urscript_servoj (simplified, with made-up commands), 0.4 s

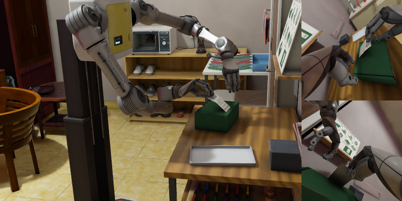R joints 29 -2 -88 70 -72 -95 107, 499 155 152, 91 -4 -42, 42 -2 91, 0, tips 17 43 133, 24 56 135, 7 56 135, -11 54 130. L joints 33 69 -53 94 -78 37 133, 562 282 152, 7 -4 -100, -52 85 -7, 45, tips 14 -21 135, 25 -82 135, 6 -82 136, -11 -83 132. Torso joints 900. Base. Camera 982 -1507 673, -41 86 -30, 91 42 -5
right: servoj([0.5114, -0.0406, -1.5437, 1.2170, -1.2605, -1.6510, 1.8632])
right: rq_move(255)
right: set_thumb([0.017, 0.043, 0.133])
right: set_index([0.024, 0.056, 0.135])
right: set_middle([0.007, 0.056, 0.135])
right: set_ring([-0.011, 0.054, 0.130])
left: servoj([0.5801, 1.2079, -0.9216, 1.6393, -1.3692, 0.6502, 2.3164])
left: rq_move(144)
left: set_thumb([0.014, -0.021, 0.135])
left: set_index([0.025, -0.082, 0.135])
left: set_middle([0.006, -0.082, 0.136])
left: set_ring([-0.011, -0.083, 0.132])
set_torso([0.900])
set_base([0.000, 0.000, 0.0000])

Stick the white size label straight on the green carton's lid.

right: servoj([0.4719, -0.0570, -1.5653, 1.1553, -1.2725, -1.6516, 1.9113])
right: set_thumb([0.013, 0.051, 0.131])
right: set_index([0.023, 0.051, 0.133])
right: set_middle([0.006, 0.054, 0.134])
left: servoj([0.7009, 1.1445, -1.0197, 1.7087, -1.6069, 0.6457, 2.6689])
left: rq_move(143)
set_base([0.000, 0.000, 0.0001])
